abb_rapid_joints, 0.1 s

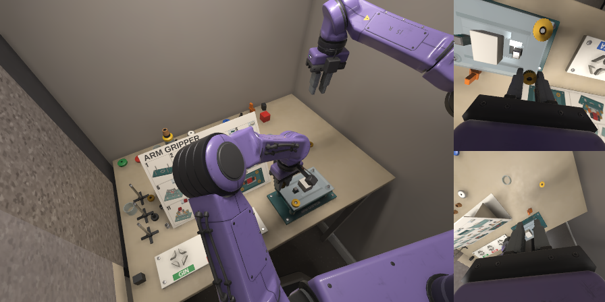R joints 129 11 61 49 86 127 -2, 591 -120 352, 0 0 -100, -18 -98 0, 21. L joints 133 10 45 107 -33 -62 95, 436 34 91, 1 0 -100, -24 97 0, 26. Torso joints 749. Base. Camera 105 282 747, 63 -12 -77, -26 -96 -7
T_ROB_R: MoveAbsJ [128.8,10.8,61.4,49.0,85.8,126.8,-1.9], vmax, fine, tool0;
T_ROB_R: g_MoveTo 21.2;
T_ROB_L: MoveAbsJ [133.2,9.9,45.2,106.7,-33.0,-61.6,95.5], vmax, fine, tool0;
T_ROB_L: g_MoveTo 26.5;
Set_torso [749.0];
Set_base [0.0,0.0,0.0];

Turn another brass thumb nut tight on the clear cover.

T_ROB_R: MoveAbsJ [128.9,10.9,61.5,49.2,85.8,126.8,-1.7], vmax, fine, tool0;
T_ROB_L: MoveAbsJ [126.9,15.3,51.6,106.6,-39.4,-69.2,68.2], vmax, fine, tool0;
T_ROB_L: g_MoveTo 0.2;
Set_base [-0.2,0.0,0.0];
